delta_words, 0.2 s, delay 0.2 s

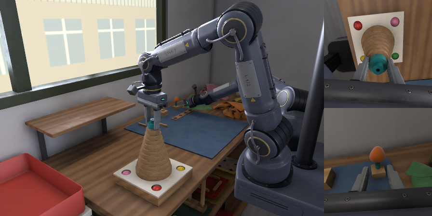R 126 528 1592, -67 35 66, 70 0 71, 38. L -36 351 816, 0 100 0, -66 0 75, 37. Base. Camera 591, 0 34 94, 100 0 0

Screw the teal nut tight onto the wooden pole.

R right 0 L right 1 down 1 cw 14 close 7 B500500500
